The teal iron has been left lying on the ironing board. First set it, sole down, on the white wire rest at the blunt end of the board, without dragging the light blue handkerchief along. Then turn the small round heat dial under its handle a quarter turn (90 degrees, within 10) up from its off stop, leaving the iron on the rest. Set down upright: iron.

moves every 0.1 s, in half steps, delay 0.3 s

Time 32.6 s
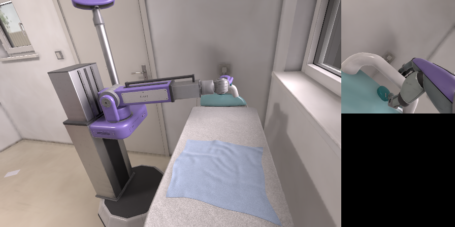C526 R572592502526576559531435569054t516514621i521583623m504582623r487583619l473584606e529573456

Rt499492499
Rt499491500
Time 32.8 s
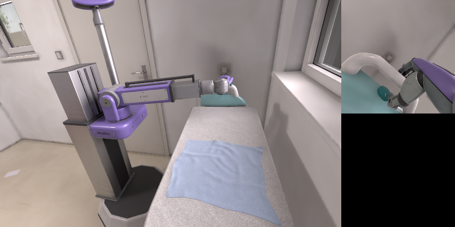C526 R572592502526576559531435570054t516514620i521583623m504582623r487583619l473584606e529573456

Rt499490500
Rt498490500
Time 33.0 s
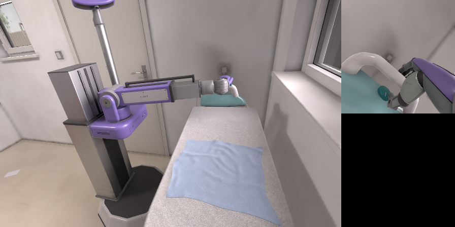C526 R572592502526576559531435570054t516513619i521583623m504582623r487583619l473584606e529573456

Rt498489500
Rt498489500
hold
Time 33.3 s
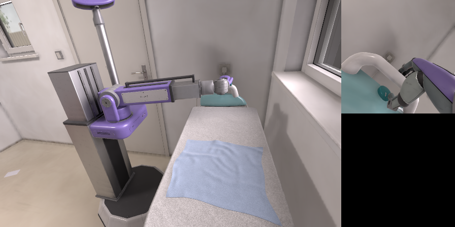C526 R572592503526576560531435569055t516512619i521583623m504582623r487583619l473584606e529573456

R500494497
R498484496t498490500
R494474488500502500500
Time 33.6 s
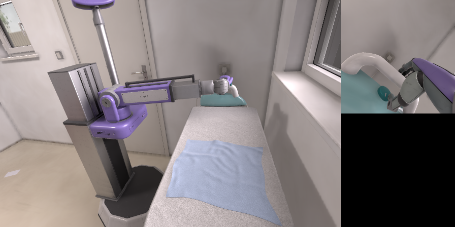C526 R572592503526576560531435569056t516511619i521583623m504582623r487583619l473584606e529573456

R490466480497504500500t500505502
R485450467496508502500t501510503
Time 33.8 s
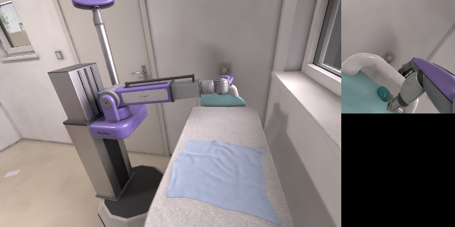C526 R572591502526576559531435569064t515504619i521583623m504582623r487583619l473584606e529572456

R483436456496510502500t501510502
R482426450496512502500t501505501
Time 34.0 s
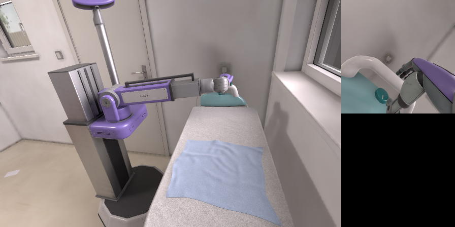C526 R571589501527576559531435569066t514502619i521583623m504582623r487583619l473584606e528571456

R486420451496510502500
R489418453496510502500
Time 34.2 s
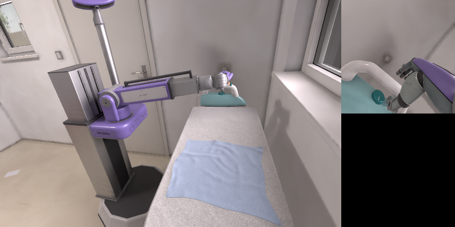C526 R569581496528578556535437569057t515511621i521583623m504582623r487583619l473584606e524563452

R493424455497508500500
R494440464499506502500
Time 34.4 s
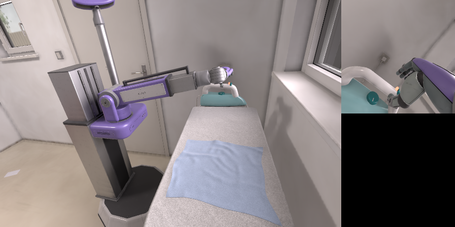C526 R568576492530579554538438569055t515513622i521583623m504582623r487583619l473584606e523559451

R496456475499504502500
R497476488
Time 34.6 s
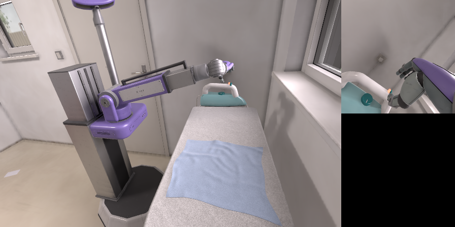C526 R567566486531580552541440569055t515513622i521583623m504582623r487583619l473584606e520548446

R498492496
hold
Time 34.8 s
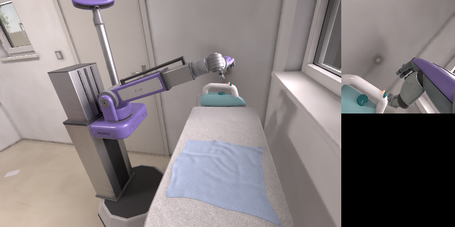C526 R567561484531580551542440568055t515513622i521583623m504582623r487583619l473584606e520544444

hold
hold
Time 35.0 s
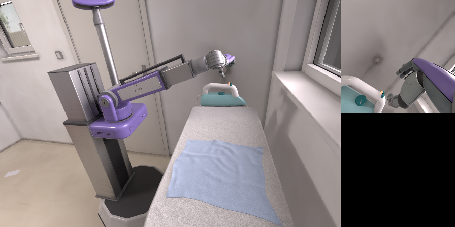C526 R567560483531580551542441568055t515513622i521583623m504582623r487583619l473584606e520543444

hold
hold
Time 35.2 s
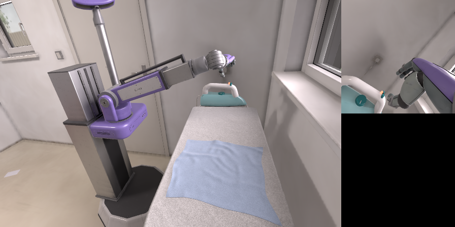C526 R567560483531580551542441568055t515513622i521583623m504582623r487583619l473584606e520543444

hold
hold
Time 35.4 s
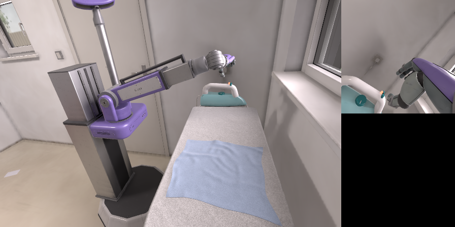C526 R567560483531580551542440568055t515513622i521583623m504582623r487583619l473584606e520543444

hold
hold
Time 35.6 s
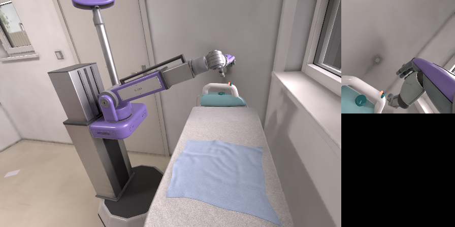C526 R567560483531580551542440568055t515513622i521583623m504582623r487583619l473584606e520543444

hold
hold
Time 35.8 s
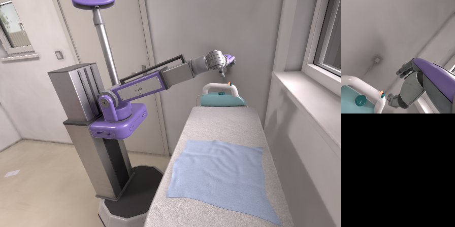C526 R567560483531580551542440568055t515513622i521583623m504582623r487583619l473584606e520543444

done
